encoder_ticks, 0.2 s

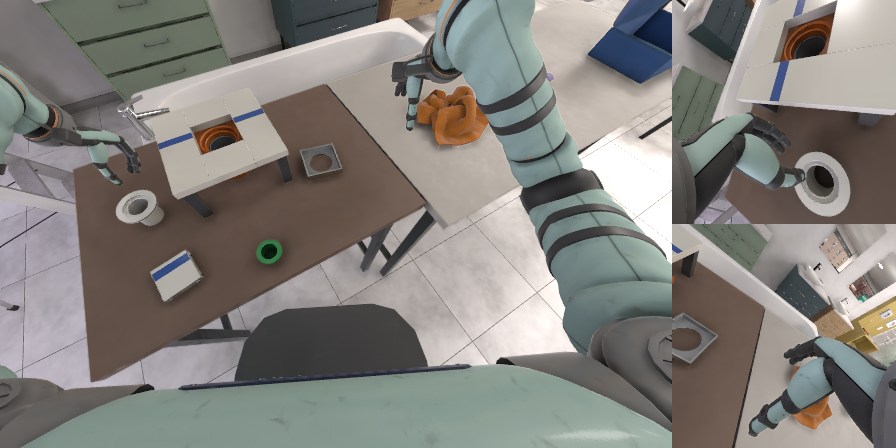R joints 61 40 -22 113 93 -139 101, 540 -168 1010, 0 0 -100, 100 0 0, 81, tips 13 -10 103, 18 89 104, 3 90 105. L joints 32 65 -1 100 107 -121 53, 477 417 921, -34 6 -94, -93 13 35, 33, tips 12 -16 105, 17 -62 105, 3 -62 105. Torso joints 208. Base. Camera 149 -3 1308, 43 -4 -90, -6 -100 1
2746,2508,1802,3338,3109,463,3198,81,13,-10,103,18,89,104,3,90,105,2415,2784,2035,3189,3264,671,2648,33,12,-16,105,17,-62,105,3,-62,105,208,0,0,2048

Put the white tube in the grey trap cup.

2744,2508,1803,3338,3107,464,3197,81,13,-10,103,18,89,104,3,90,105,2381,2753,2045,3169,3222,694,2593,33,12,-16,104,17,-62,105,3,-62,105,209,0,0,2048
